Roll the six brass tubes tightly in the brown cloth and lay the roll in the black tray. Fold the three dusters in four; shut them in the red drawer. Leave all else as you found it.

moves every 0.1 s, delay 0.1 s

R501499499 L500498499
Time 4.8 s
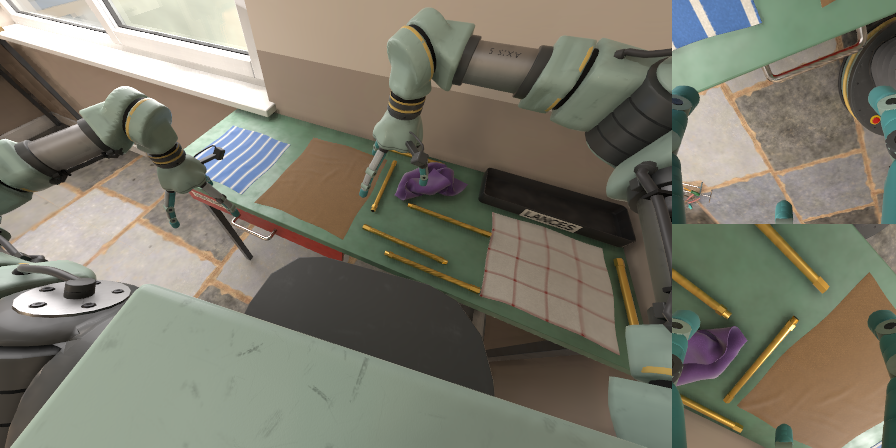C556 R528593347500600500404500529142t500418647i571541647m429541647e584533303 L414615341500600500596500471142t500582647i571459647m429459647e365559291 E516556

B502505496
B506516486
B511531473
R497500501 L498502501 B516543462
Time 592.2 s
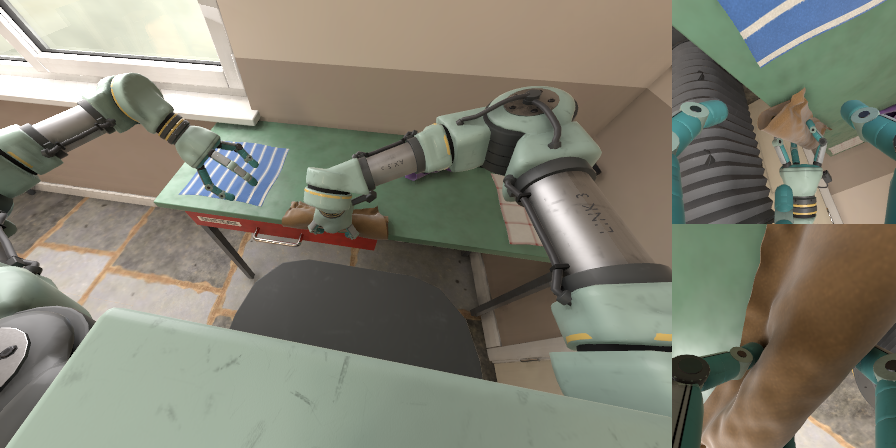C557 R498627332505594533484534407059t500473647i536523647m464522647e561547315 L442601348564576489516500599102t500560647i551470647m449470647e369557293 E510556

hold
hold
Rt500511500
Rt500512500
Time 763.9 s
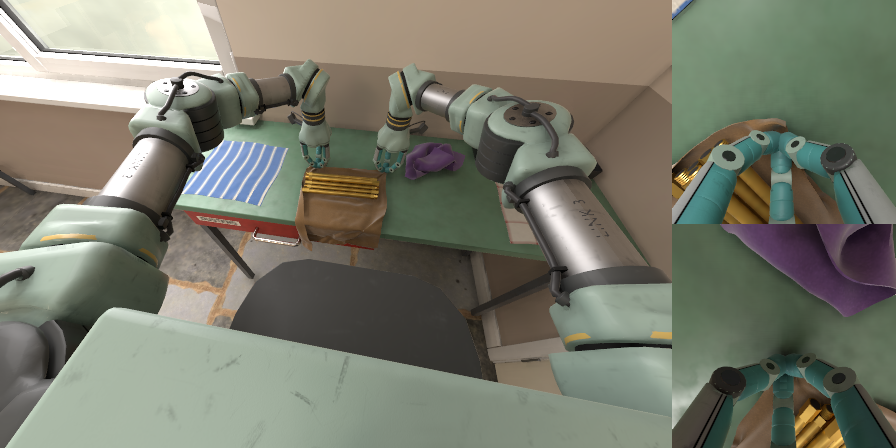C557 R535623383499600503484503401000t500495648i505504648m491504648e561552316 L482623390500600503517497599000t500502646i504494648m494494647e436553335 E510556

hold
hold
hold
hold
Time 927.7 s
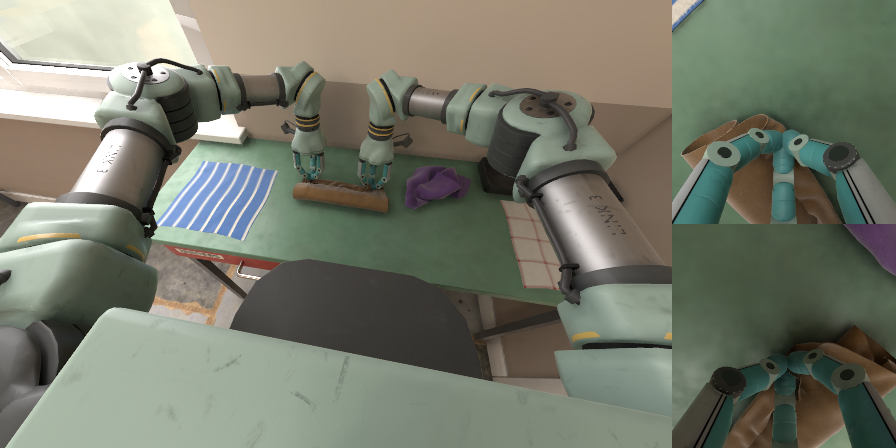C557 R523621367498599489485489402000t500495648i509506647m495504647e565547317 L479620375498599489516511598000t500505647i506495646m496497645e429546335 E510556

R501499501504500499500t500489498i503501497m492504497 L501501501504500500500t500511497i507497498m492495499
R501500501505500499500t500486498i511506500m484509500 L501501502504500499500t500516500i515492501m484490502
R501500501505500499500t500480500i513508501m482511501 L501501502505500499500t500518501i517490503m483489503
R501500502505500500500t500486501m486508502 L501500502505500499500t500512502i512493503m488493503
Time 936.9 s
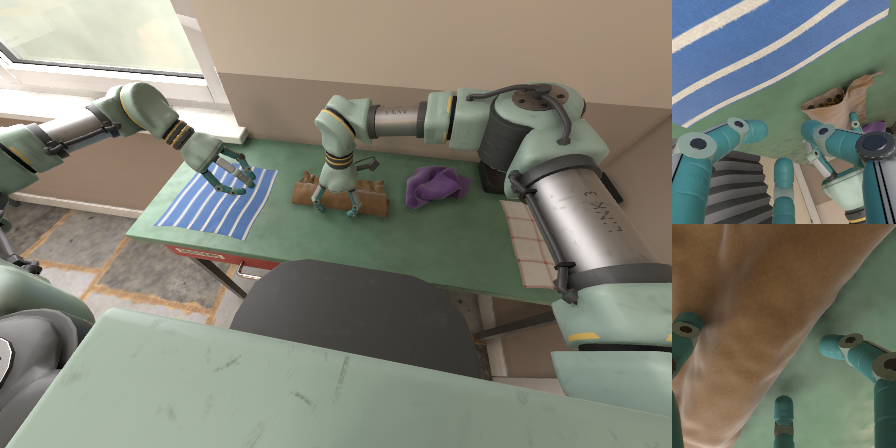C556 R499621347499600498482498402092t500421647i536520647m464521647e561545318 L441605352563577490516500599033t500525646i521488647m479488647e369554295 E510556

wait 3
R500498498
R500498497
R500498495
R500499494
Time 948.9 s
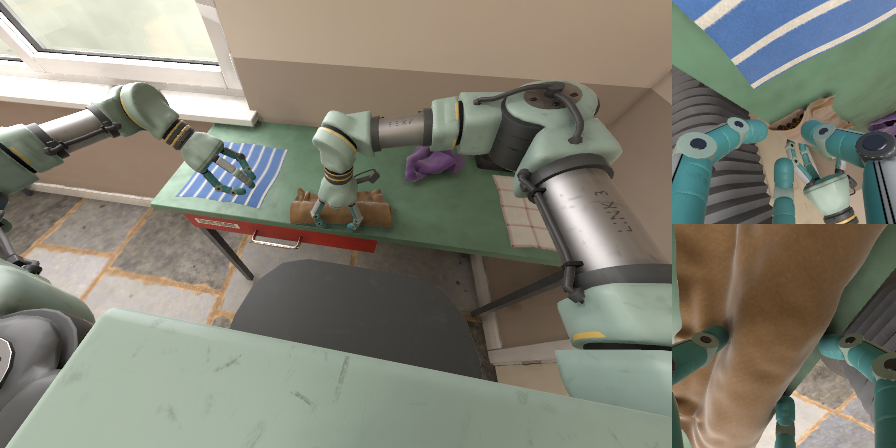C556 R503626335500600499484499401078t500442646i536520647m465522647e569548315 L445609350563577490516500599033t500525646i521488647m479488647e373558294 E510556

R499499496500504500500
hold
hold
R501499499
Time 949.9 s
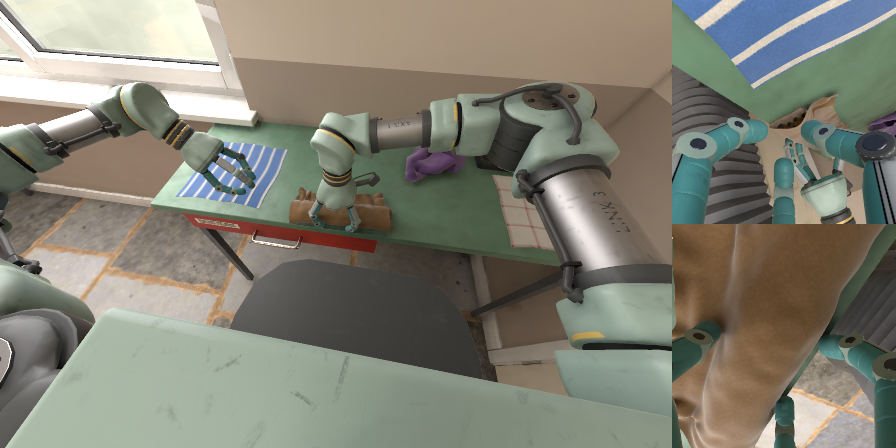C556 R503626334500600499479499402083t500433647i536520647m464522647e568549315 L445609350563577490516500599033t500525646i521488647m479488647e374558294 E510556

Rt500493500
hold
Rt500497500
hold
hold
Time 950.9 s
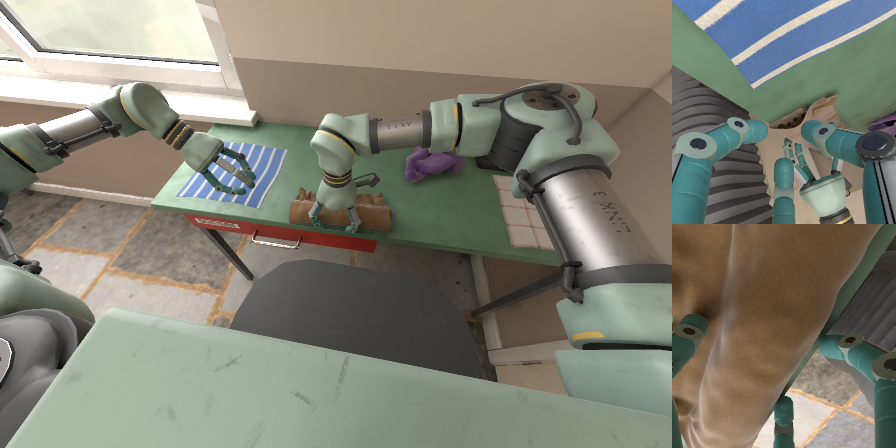C556 R503626333500600499480499402089t500425647i536520647m464521647e568549315 L445609350563577490516500599033t500525646i521488647m479488647e374558294 E510556

R500500491503498500500
R500502493506498499500
R500504494508498499500
R500506495510498498500
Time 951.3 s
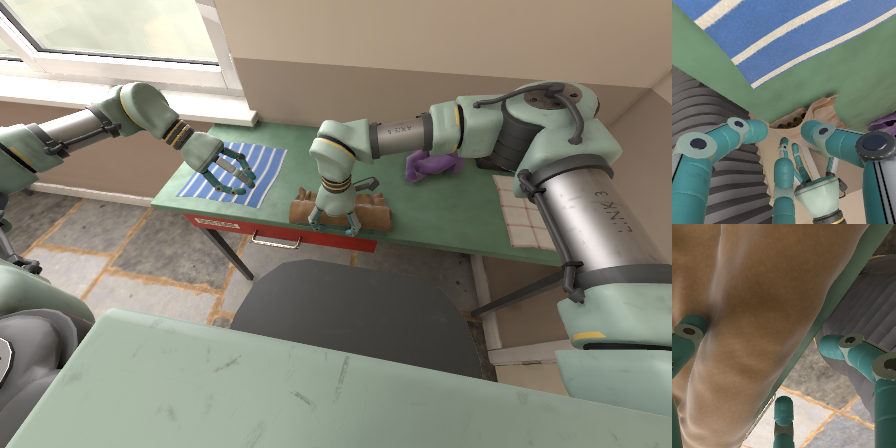C556 R503626330501600503482503402089t500425647i536520647m464521647e569549315 L445609350563577490516500599033t500525646i521488647m479488647e374558294 E510556

R500506496511498498500
R500505497511499498500
R500505497511499498500
R500504497511500499500
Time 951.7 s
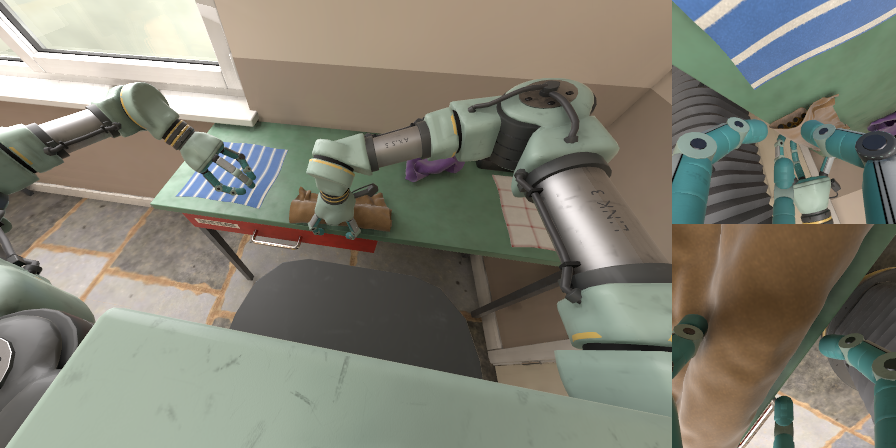C556 R502628330503599514484514402089t500425647i536520647m464521647e568548315 L445609350563577490516500599033t500525646i521488647m479488647e374558294 E510556

R500504496511500499500
R501504497509500499500
R500503497507499499500
R501501498505499499500
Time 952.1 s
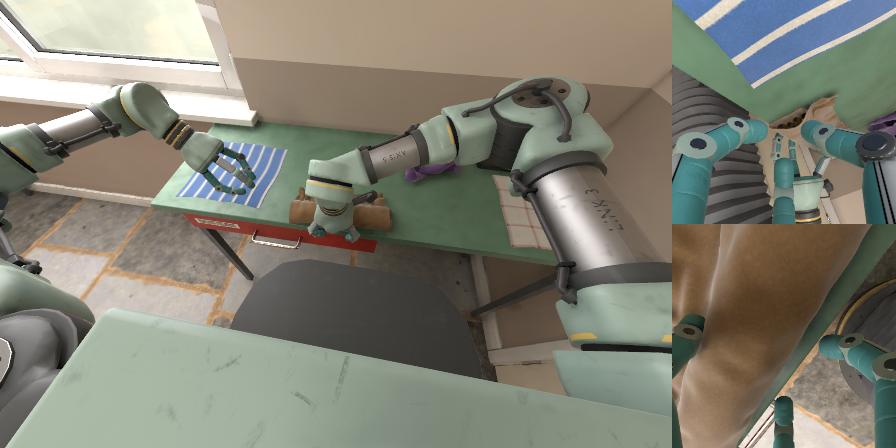C556 R502630330504597525485525404089t500424647i536520647m464521647e566548315 L445609350563577490516500599033t500525646i521488647m479488647e374558294 E510556

hold
R501499498501500500500
hold
R500499499
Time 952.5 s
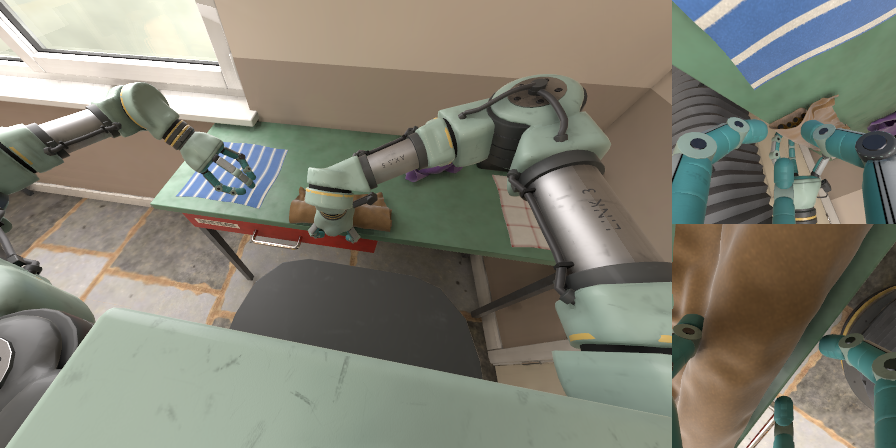C556 R502630329504596528486528405090t500424647i536520647m464521647e565547315 L445609350563577490516500599033t500525646i521488647m479488647e374558294 E510556

hold
hold
Rt500516501
hold
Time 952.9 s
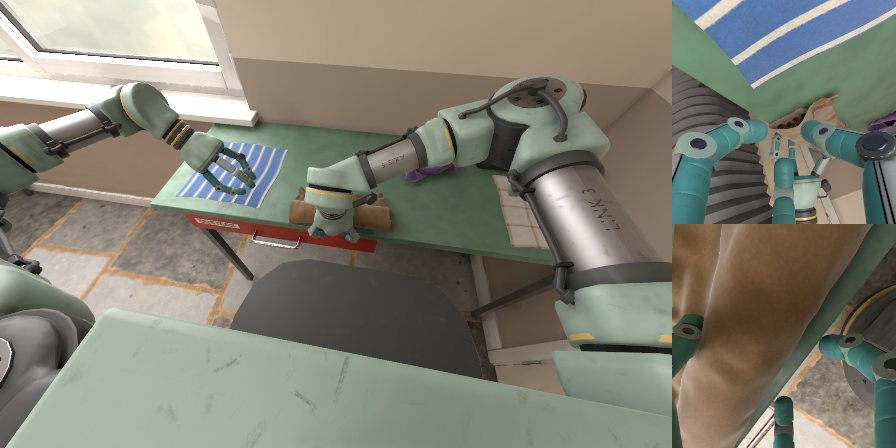C556 R502631329504596528485528405090t500424646i536520647m464521647e565547315 L445609350563577490516500599033t500525646i521488647m479488647e374558294 E510556

Rt500516500
hold
hold
hold
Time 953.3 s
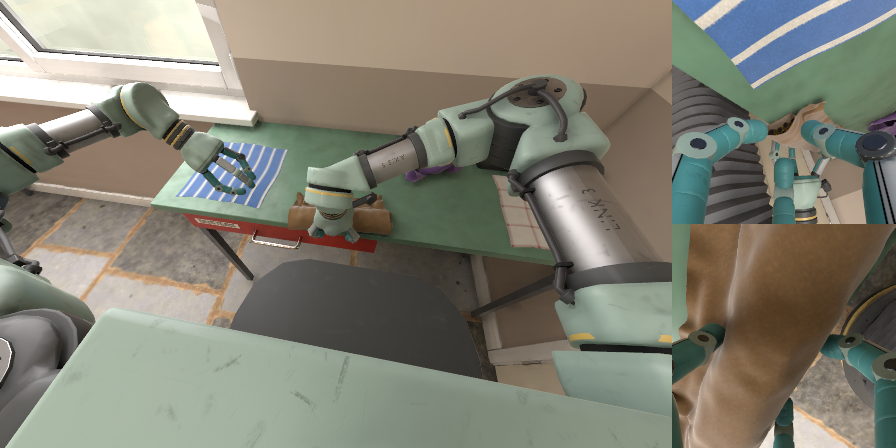C556 R502630329504596528485528405079t500440647i536520647m464521647e565547315 L445609350563577490516500599033t500525646i521488647m479488647e374558294 E510556

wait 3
R501499498502500500500
R502499498503500500500
R502498497505500499500
R502498498505500499500
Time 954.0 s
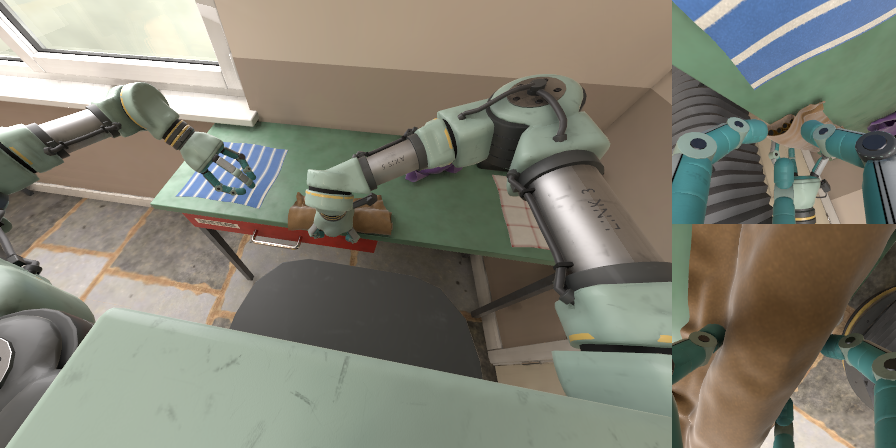C556 R502631329504595530486530406079t500440647i536520647m464521647e565547315 L445609350563577490516500599033t500525646i521488647m479488647e374558294 E510556

hold
hold
hold
hold
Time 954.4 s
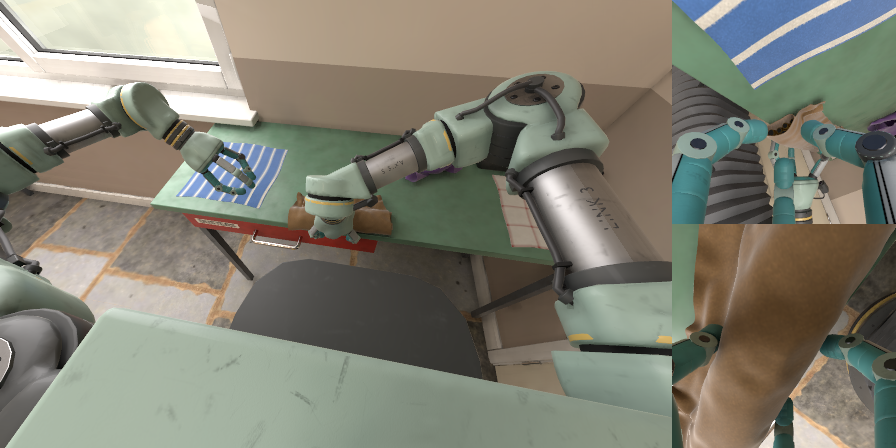C556 R503630329505594533486534407079t500441647i536520647m464521647e564547316 L445609350563577490516500599033t500525646i521488647m479488647e374558294 E510556

Rt500513500
hold
Rt500511500
R501499498
hold
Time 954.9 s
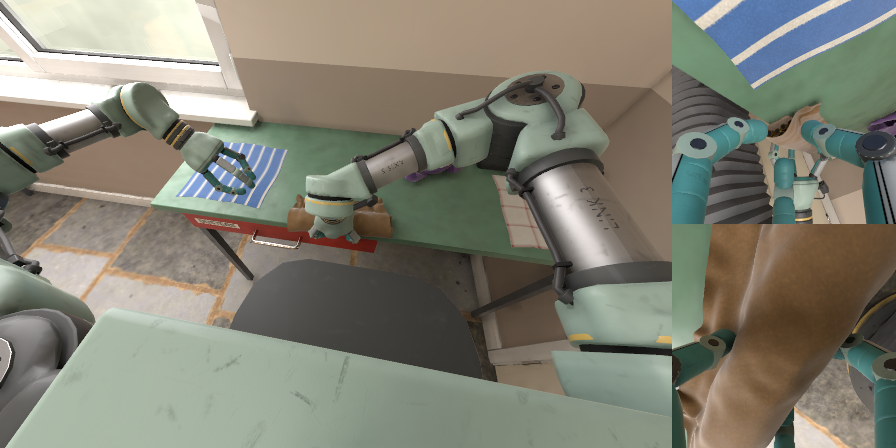C556 R503630329505594533486534407073t500449647i536520647m464522647e564546316 L445609350563577490516500599033t500525646i521488647m479488647e374558294 E510556

hold
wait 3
R501498499502500500500
R501498498504500500500
R500498498506500499500
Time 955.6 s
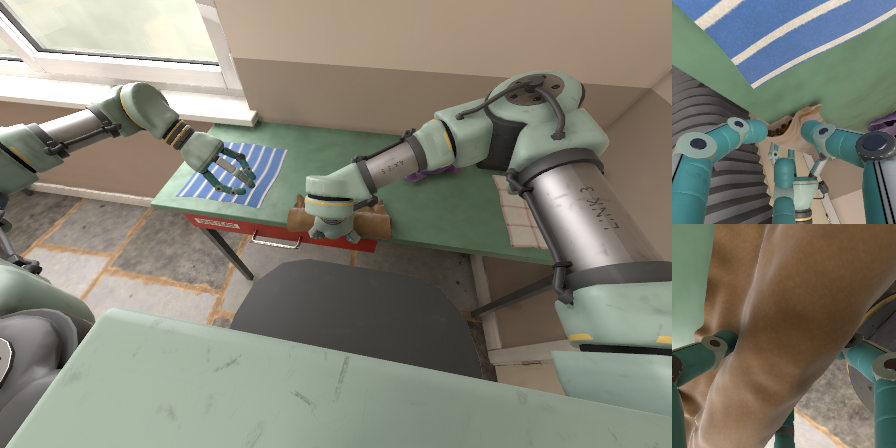C556 R503630329505594534486534407073t500450647i536520647m464522647e564546315 L445609350563577490516500599033t500525646i521488647m479488647e374558294 E510556

R500498497506500499500
hold
hold
hold
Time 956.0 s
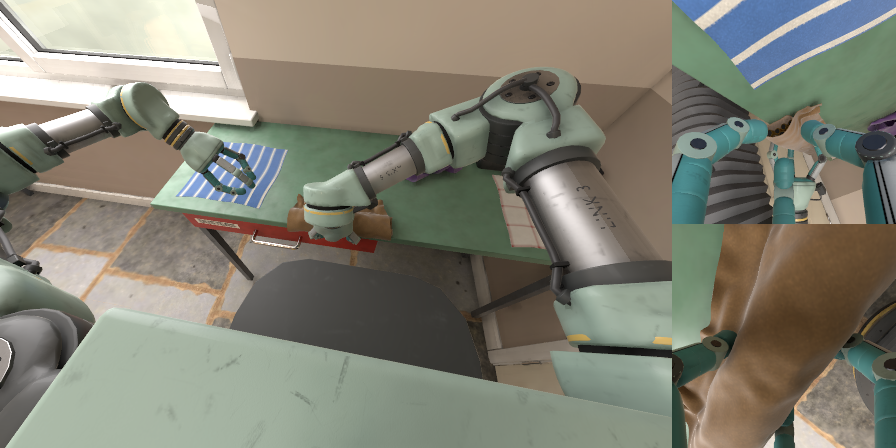C556 R503630329506592539486540409072t500451647i536520647m464522647e562545316 L445609350563577490516500599033t500525646i521488647m479488647e374558294 E510556

hold
Rt500515500
hold
hold
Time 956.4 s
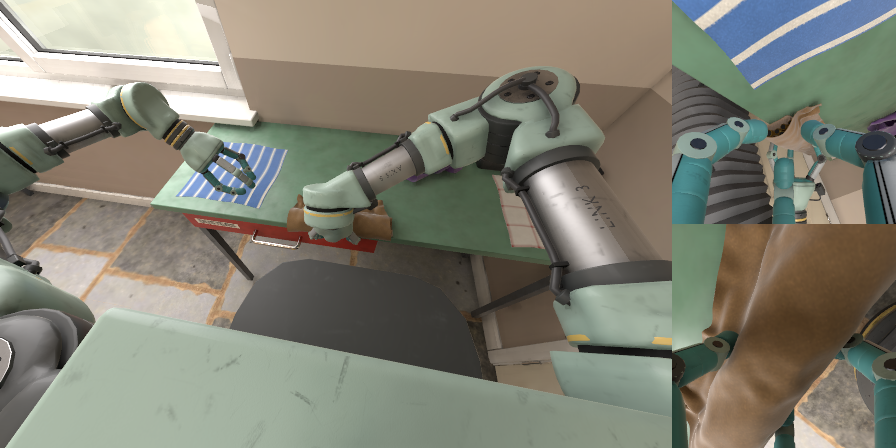C556 R503630329506592540486540409071t500454647i536521647m464522647e561545316 L445609350563577490516500599033t500525646i521488647m479488647e374558294 E510556

hold
hold
hold
hold
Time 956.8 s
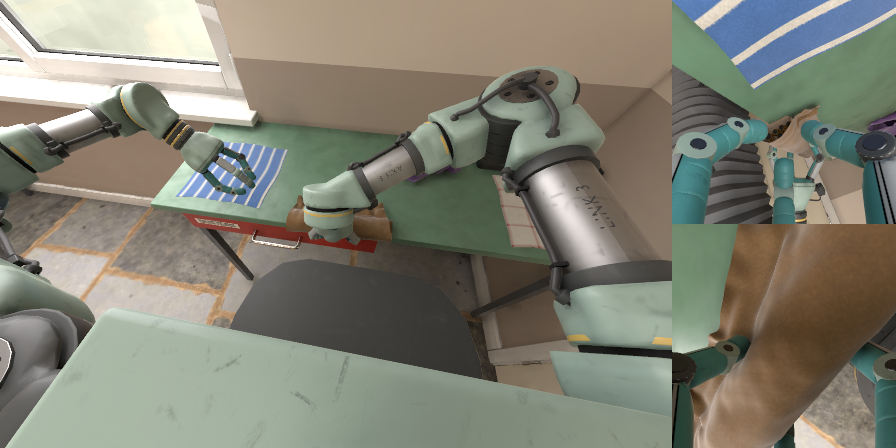C556 R503630329506592540486540409066t500461648i536521647m464522647e561545316 L445609350563577490516500599033t500525646i521488647m479488647e374558294 E510556

hold
hold
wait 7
R501498499
hold
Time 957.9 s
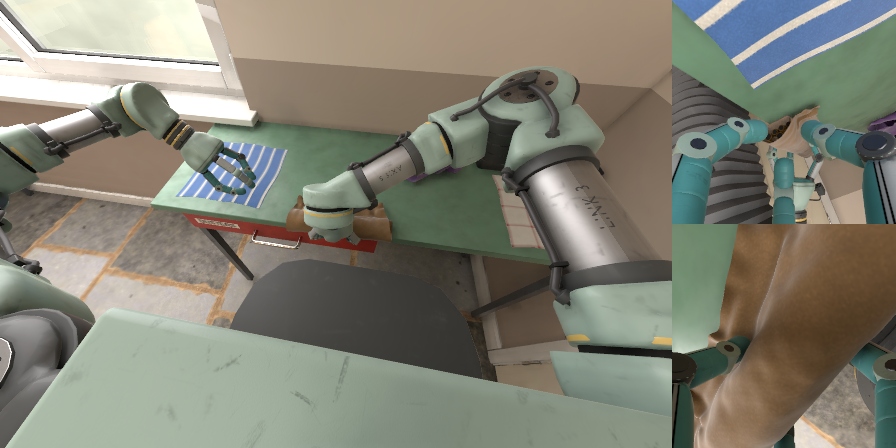C556 R503630329506592540486540409066t500461648i536521647m464522647e561545316 L445609350563577490516500599033t500525646i521488647m479488647e374558294 E510556

R501497499501500500500
hold
R500497499
hold
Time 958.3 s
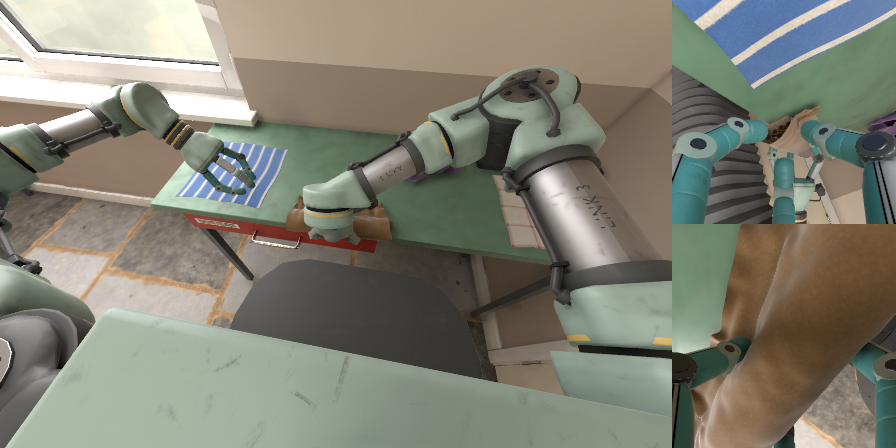C556 R503630329506591540486541410066t500462648i536521647m464522647e561545316 L445609350563577490516500599033t500525646i521488647m479488647e374558294 E510556

hold
R501498499
hold
hold
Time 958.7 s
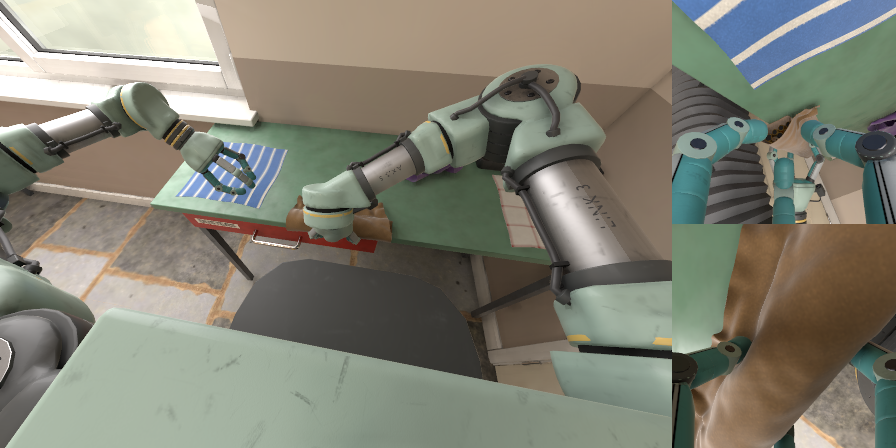C556 R503629329506591540486541410065t500462647i536521647m464522647e561545316 L445609350563577490516500599033t500525646i521488647m479488647e374558294 E510556

Rt500512499
Rt500513499
hold
hold
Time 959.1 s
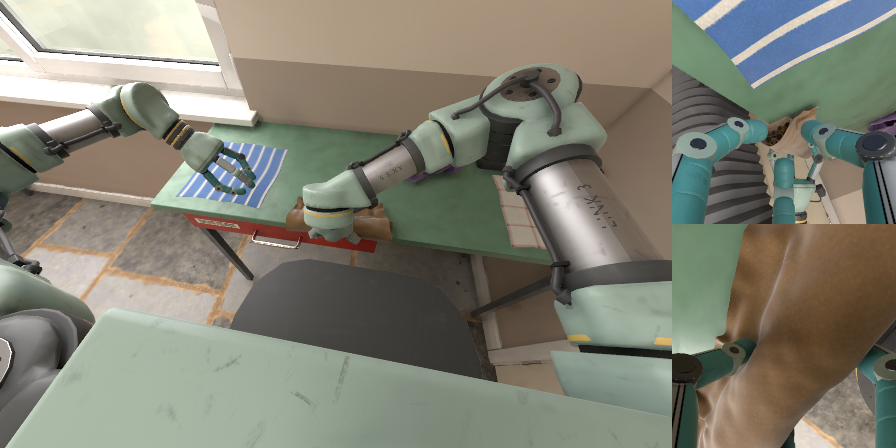C556 R503629329506591540486541410062t500468648i536522647m464522647e561545315 L445609350563577490516500599033t500525646i521488647m479488647e374558294 E510556

hold
hold
hold
hold
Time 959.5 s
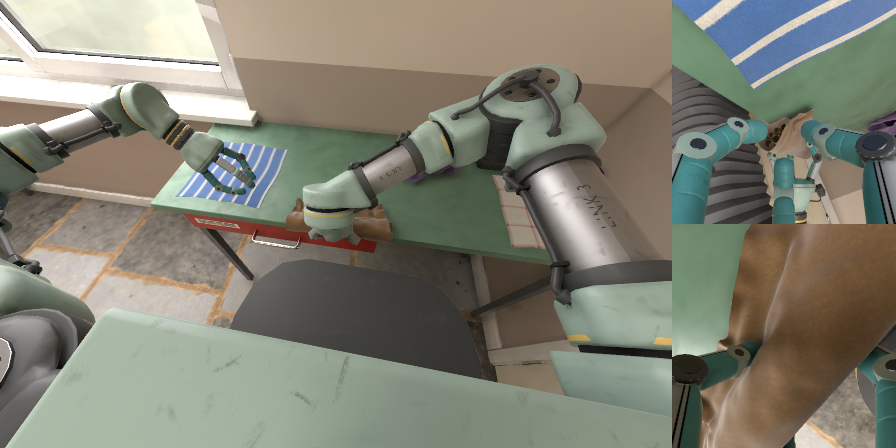C556 R503629329506591540486541410061t500470648i536522647m464522647e561545315 L445609350563577490516500599033t500525646i521488647m479488647e374558294 E510556

hold
hold
R500498499
R500497498
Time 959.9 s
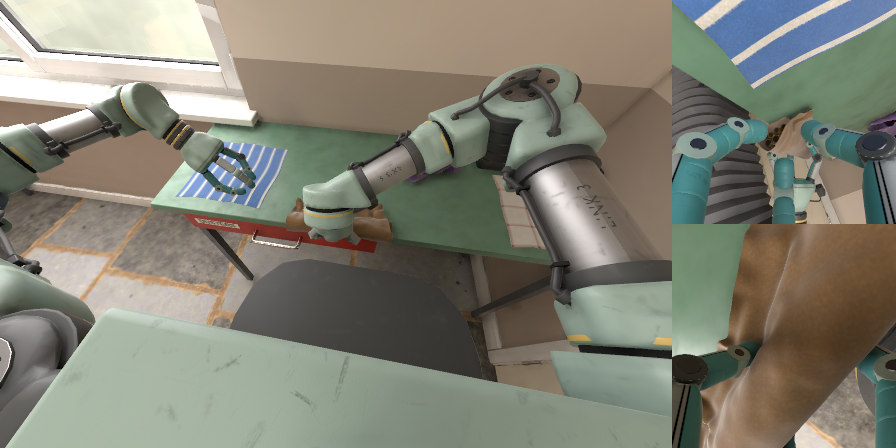C556 R503629329506591540486541410060t500470648i536522647m464522647e561545316 L445609350563577490516500599033t500525646i521488647m479488647e374558294 E510556

R500496498
R501496498501500500500
R501496499
hold
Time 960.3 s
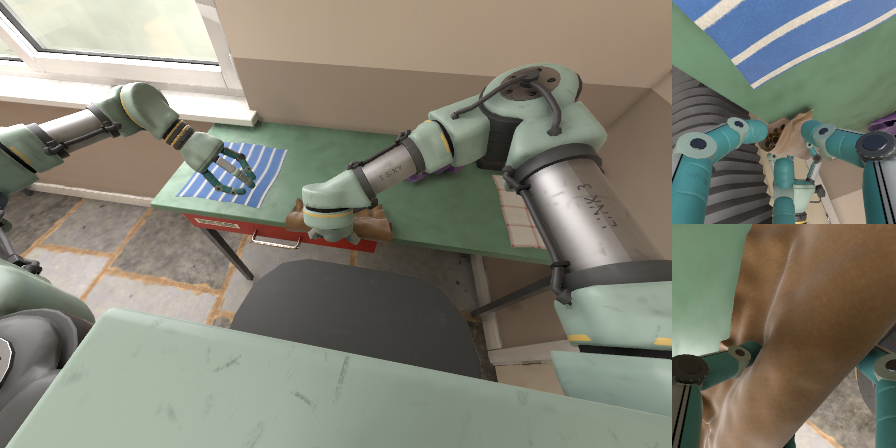C556 R503629329506591541486541410060t500471648i536522647m464522647e561545315 L445609350563577490516500599033t500525646i521488647m479488647e374558294 E510556

hold
hold
hold
Rt500512499
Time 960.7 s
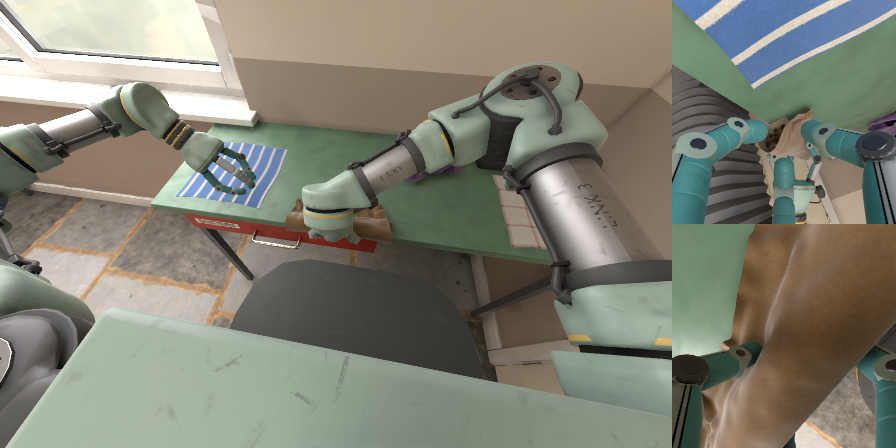C556 R503629329507591541487542410060t500471648i536523647m464522647e561544315 L445609350563577490516500599033t500525646i521488647m479488647e374558294 E510556

Rt500514499
Rt500513499
hold
hold
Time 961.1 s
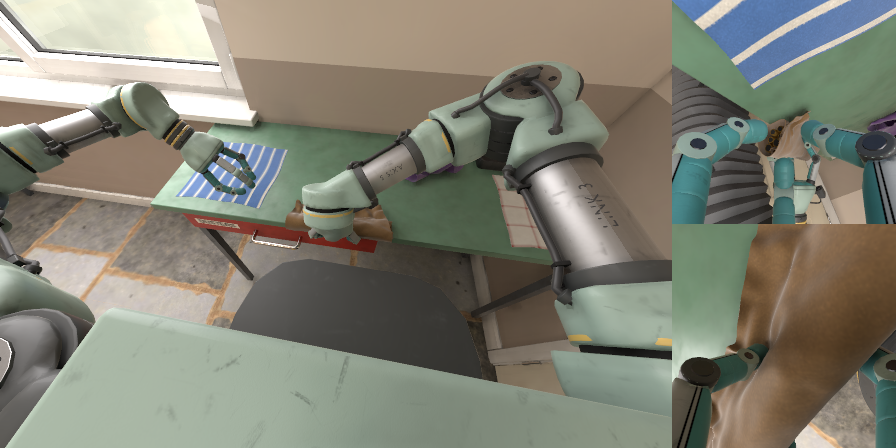C556 R503628329507591541486542410056t500477649i536523647m464523647e561544315 L445609350563577490516500599033t500525646i521488647m479488647e374558294 E510556

hold
hold
hold
hold
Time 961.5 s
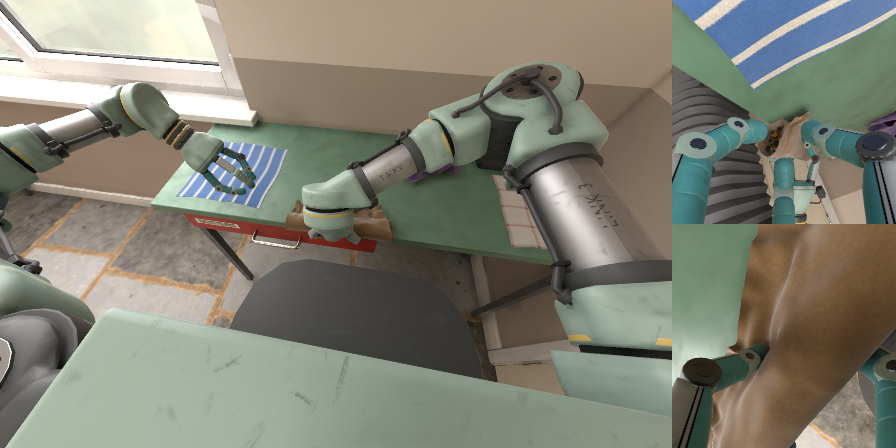C556 R503628329507591541487542410056t500478649i536523647m464523647e561544315 L445609350563577490516500599033t500525646i521488647m479488647e374558294 E510556

hold
hold
hold
hold
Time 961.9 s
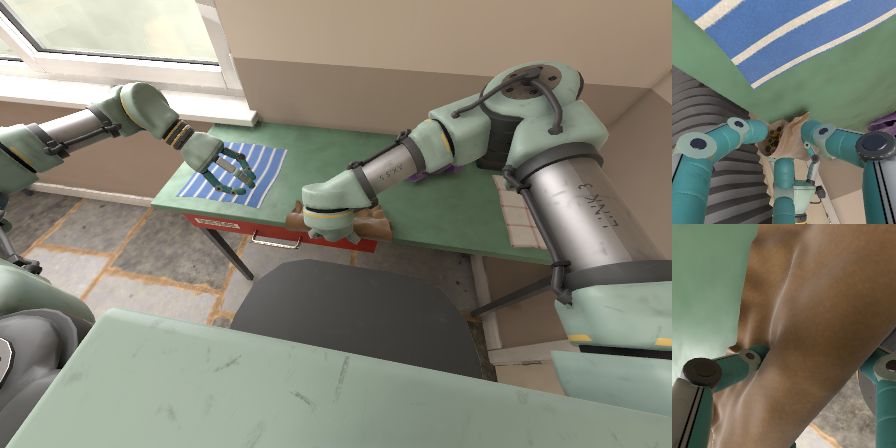C556 R503628329507591541487542410055t500478649i536523647m464523647e561544315 L445609350563577490516500599033t500525646i521488647m479488647e374558294 E510556

hold
hold
hold
hold
